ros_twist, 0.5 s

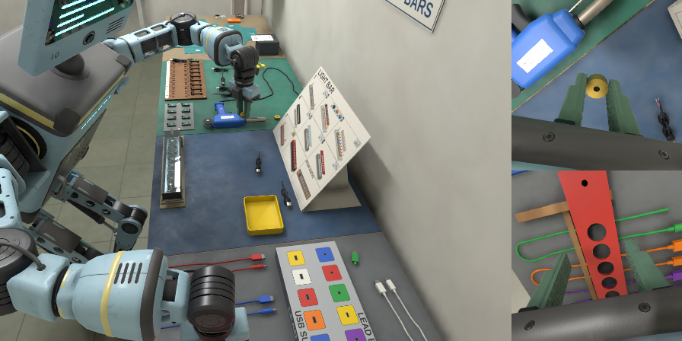R 600 -492 79, 0 0 -100, 96 28 0, 61. L 533 332 91, 0 0 -100, 82 -57 0, 23. Base. Camera 675 -747 770, -6 75 -66, 99 12 4

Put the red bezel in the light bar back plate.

right_twist: {linear: {x: 0.039, y: -0.123, z: -0.088}, angular: {x: 0.00, y: 0.00, z: 0.00}}
right_gripper: {position: 0.061}
left_twist: {linear: {x: 0.000, y: 0.000, z: 0.000}, angular: {x: 0.00, y: 0.00, z: 0.00}}
left_gripper: {position: 0.017}
cmd_vel: {linear: {x: 0.000, y: 0.000}, angular: {z: 0.000}}
